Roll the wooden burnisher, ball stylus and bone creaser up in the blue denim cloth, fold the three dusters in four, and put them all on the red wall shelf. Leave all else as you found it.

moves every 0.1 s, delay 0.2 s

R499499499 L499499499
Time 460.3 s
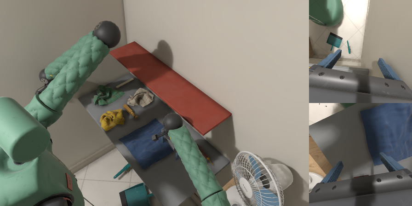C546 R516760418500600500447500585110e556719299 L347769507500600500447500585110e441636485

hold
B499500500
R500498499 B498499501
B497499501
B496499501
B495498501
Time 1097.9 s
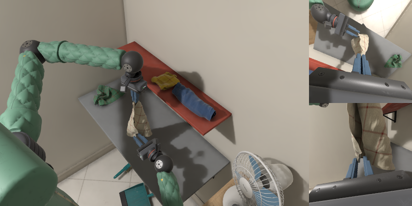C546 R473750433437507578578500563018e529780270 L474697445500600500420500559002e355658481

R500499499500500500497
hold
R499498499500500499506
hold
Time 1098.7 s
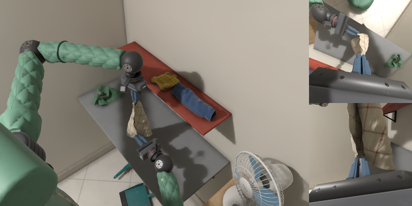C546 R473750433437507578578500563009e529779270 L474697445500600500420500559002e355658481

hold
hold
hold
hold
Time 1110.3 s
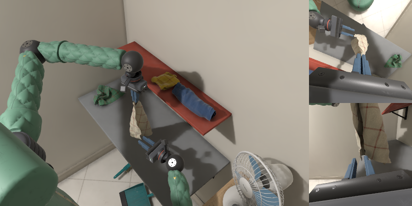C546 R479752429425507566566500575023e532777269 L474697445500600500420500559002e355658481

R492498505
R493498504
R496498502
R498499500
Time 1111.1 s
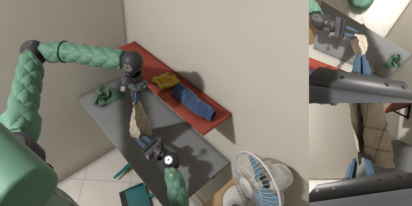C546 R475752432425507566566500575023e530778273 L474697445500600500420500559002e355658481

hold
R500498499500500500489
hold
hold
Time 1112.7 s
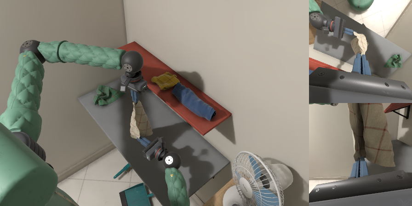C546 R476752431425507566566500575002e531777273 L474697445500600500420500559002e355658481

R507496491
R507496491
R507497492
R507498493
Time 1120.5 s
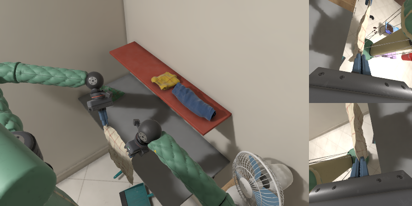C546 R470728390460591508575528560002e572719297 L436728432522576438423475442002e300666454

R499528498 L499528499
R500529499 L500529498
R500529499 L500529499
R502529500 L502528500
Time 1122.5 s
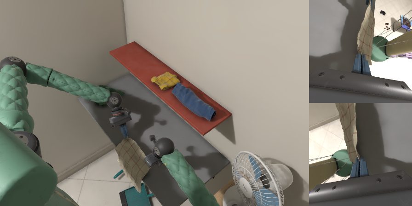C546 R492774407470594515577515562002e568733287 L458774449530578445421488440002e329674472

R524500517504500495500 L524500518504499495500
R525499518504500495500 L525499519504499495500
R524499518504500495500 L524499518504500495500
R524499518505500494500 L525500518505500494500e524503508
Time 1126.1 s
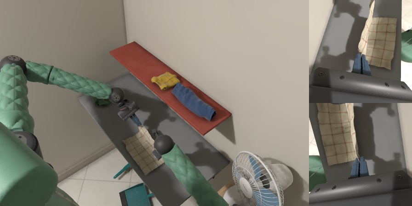C546 R507766419503591542574470560002e573724289 L474766463555579472425533443002e329673472

R482508485505500494500 L483508486505500494500
R483510486504500495500 L484510486504500495500
R484511487504500495500 L485512487504500495500
R484514487504500495500 L486514488503500495500
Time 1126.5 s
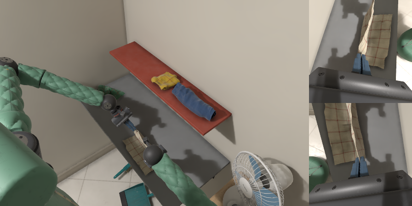C546 R499770413510587548571460558002e571728287 L467770457561576477428542445002e321672468

R485515487504500495500 L487515488503500495500
R486516488504500496500 L488515489504500496500
R488515490504500496500 L490514490504500496500
R491515492504500495500 L492514492504500496500
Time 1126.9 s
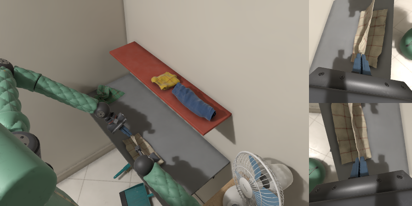C546 R493776408515584552569453555002e569734285 L461777453566573481431549447002e317672465

R493514493503500495500 L494513493503500496500
R494513494503500496500 L494513494503500496500
R495510495503500497500 L496510495503500496500
R496507496502500498500e499500503 L497507495
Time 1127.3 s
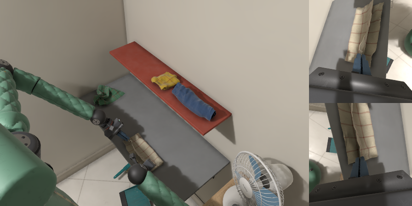C546 R489783405521580556565446553002e566739283 L458783450570570484434556450002e316673465

R498503497501500498500e503492507 L499503496501500499500
Re503492507
hold
L500499497
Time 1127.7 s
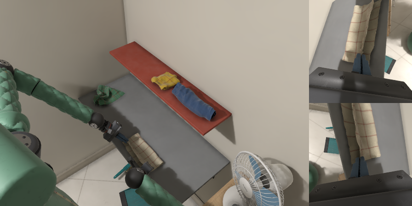C546 R488786404523578558564443552002e565740283 L457786449572568486435559452002e316674465

hold
hold
R501496500 L501497498
R502493501500500501500 L502495499499500501500
R505487503499500503500 L505490502498500502500
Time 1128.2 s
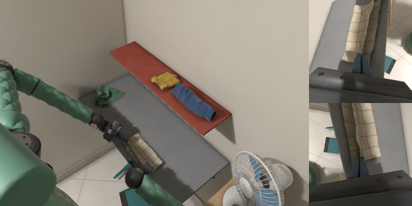C546 R488786404523578558564443552002e566739284 L457786449572568486435559452002e316674465

R508483505497500504500 L509485504497500502500
R511479508496500504500 L511481506496501503500
R513478510496500505500 L512480507495501504500
R515479511496501506500 L514481508495500505500
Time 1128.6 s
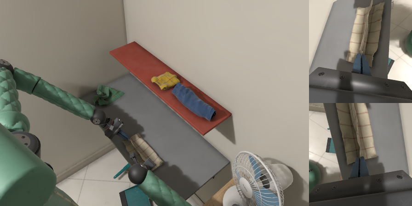C546 R491781406520581556566447553002e567736284 L459782451570569483434555450002e316673465

R516481511496500506500 L515484509495500506500
R517482512495500506500 L516484510495500506500
R519483513495500507500 L516484511495500506500
R519486514495500507500 L516488512495500506500
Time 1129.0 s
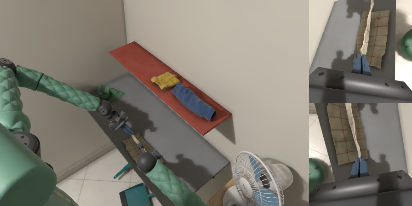C546 R497773411513585551570456556002e570730286 L465775456565573477429546446002e319673467

R520489515495500506500 L518490512496500506500
R520494515496500506500e503488509 L518495512496500506500
R521497515496500506500e502491508 L518498513496500506500e530502513
R520499514496500505500e500494508 L518500513497500505500
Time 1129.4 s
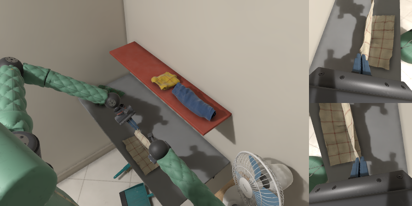C546 R505768418505590544574467559002e573724289 L472771461558576472426536443002e325674470

R515499511497500504500 L517500512498500504500
R505497503499500501500 L510500507
R495494495501500499500 L503497501
R485494487503500497500 L492494494501499499500
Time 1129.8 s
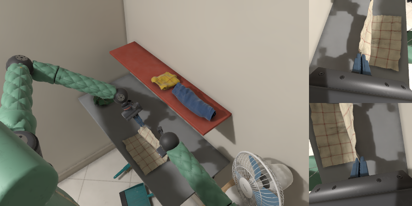C546 R513768424499592539576475560002e573721291 L479771467553578468424528442002e335674474

R481495483504500496500 L485494488502500497500
R479500482504500495500 L482497484503500495500
R479505483504500495500 L482501484504500495500
R479510483504500494500 L482505485505500495500
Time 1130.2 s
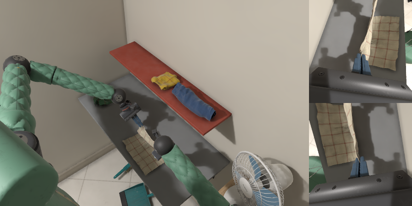C546 R507766419503590543574469559002e574721289 L476770465555577469424531442002e332674473

R480511483504500494500 L483507485505500494500
R481513485504500494500 L484510486505500494500
R483515486505500494500 L484513487505500494500
R484517487505500495500 L486514487505499494500
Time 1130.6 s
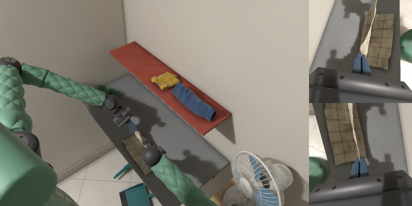C546 R498771412511587548571460557002e572726287 L469773459562575475427541445002e324673469

R485518487504500495500 L488515488506499495500
R488518489504500495500 L490515490506499495500
R491516492504500495500e493511501 L492515493505499496500
R494514494503500496500e495508501 L495513495504499497500
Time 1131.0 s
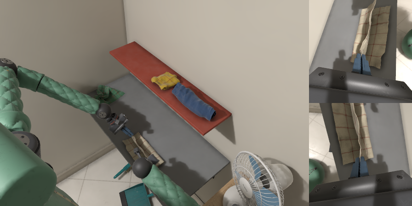C546 R492779407517583554568451554002e569733285 L463780454567571481431551448002e319673467

R494511495502500497500e496507501 L497510495503500497500
R497508496502500498500 L498506495502500498500
R498504497 L498503496502500499500
R499501498501500499500
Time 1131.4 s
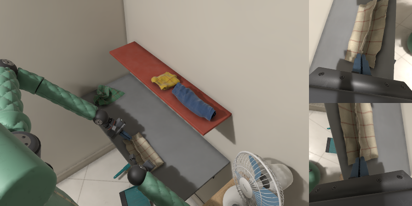C546 R489785405521580557565445552002e567737285 L461785453571569485434557450002e319674467

hold
hold
hold
hold
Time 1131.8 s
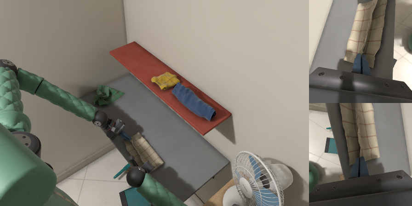C546 R489786405522579558565444552002e566738284 L461786453571569486435558451002e319675467

hold
L501500497
hold
hold
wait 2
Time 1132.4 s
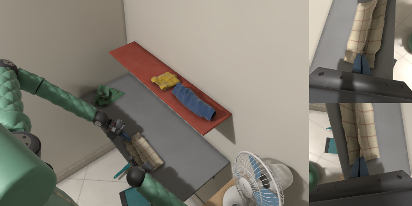C546 R489786405522579558565444552002e566738284 L461786452571569486435558451002e319675467

R500498498500500500510 L499498497500500500510
R499498498500500500506 L499498497500500500506
R499498498500500500510 L499498497500499500510
R498498498 L499497496
R499497498500500500509 L499496496500500500508
R498496496 L497495495
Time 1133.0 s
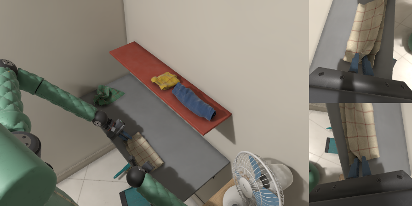C546 R489786404522579558565444552006e566738284 L461786452571569486435558451007e319675467

R497495495 L494494495
R494493493 L491493493
R493492491 L490491492
R492492490 L490491493501500500500
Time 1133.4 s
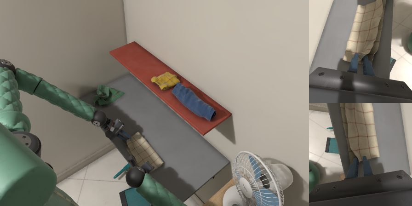C546 R488785403522579557565444552015e566738284 L459784452571569486435558451015e317674466

R493491490500500500503 L490490494502501501503
R495489491501500501500 L492489493504503502500
R497488491501499503505 L494487494506505504506
R499486491501497505500 L497486495508506506500
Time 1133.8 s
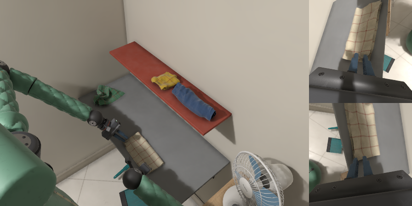C546 R485782400522579557565444552016e566738284 L455781450571569486434558452015e312671463

R501483492501496507503 L498485495509507506509
R503482493501496508500 L497486496509507506500
R503484493502497507500 L497487497508507506500
R502489494501498505500 L498491498506505504500
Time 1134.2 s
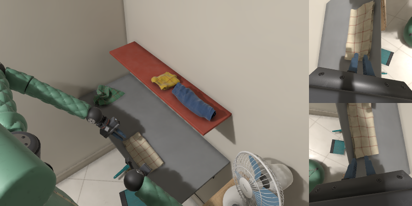C546 R485776397514579559567448553024e569736279 L453776448564576488426557464015e309670461

R501493497501499503500 L499494498504503502500
R500496499 L500497498502501501500
hold
hold
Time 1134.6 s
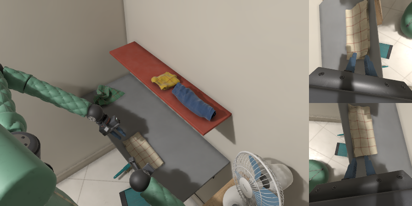C546 R486771395506579561569453555024e572733273 L452772448559580491421555474024e308669460

hold
R501498498500499501500 L500499498501501501500
R503497497500499502500 L500499498502503502497
R506495495501499504500e506492491 L502500497503505504500
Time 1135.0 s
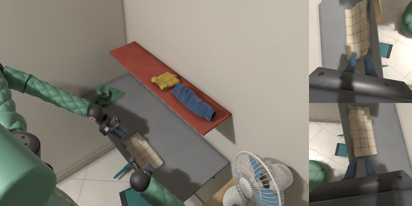C546 R486771395506579561569453555024e572733273 L452772448558581491420555475024e309669460

R508492494501498505500e508490485 L503501496505508506500
R511490493501498507500e509489480 L503502496507510508497
R512489492502498508503 L504502496508512509494
R513489491502497508500 L504502495508512509500
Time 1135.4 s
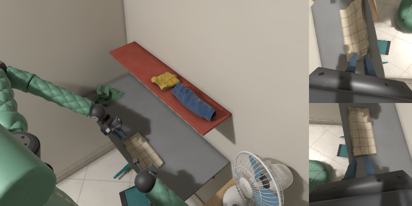C546 R489769394500579561570457556024e574731269 L453773447552585490415550485018e311670462

R512490492502497508500 L504502495508512509496
R513490492502497508500 L503502496508512509500
R513489492501498508500 L503502497508512509500
R512489492501498508500 L503502497507512509500
